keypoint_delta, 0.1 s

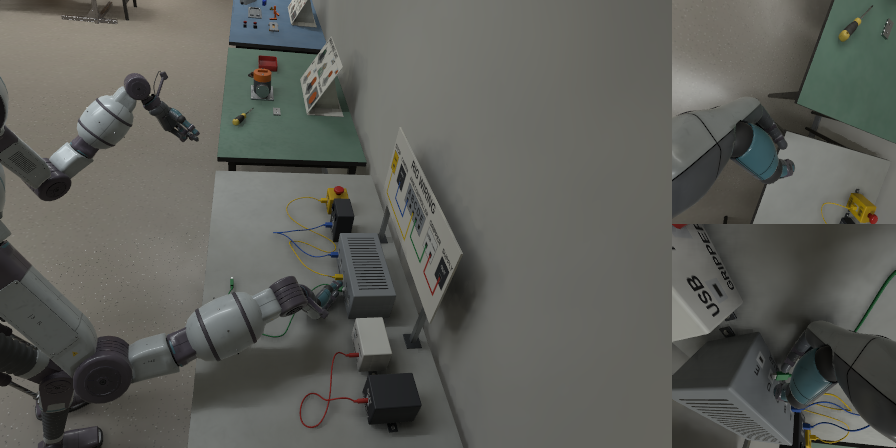R 141 1036 890, 64 9 76, -13 99 -1, 11, tips 21 36 153, 23 82 155, 9 54 93. L -419 919 1492, 89 37 -26, 23 -86 -45, 10, tips 22 -36 153, 23 -80 155, 9 -54 93. Base. Camera 1885, 9 65 75, 99 -14 0

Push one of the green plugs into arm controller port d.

R500502501502507500498515498t500500500i497509500m500500500 L502500500500496499498504503t500500500i500500500m500500500 B500500500
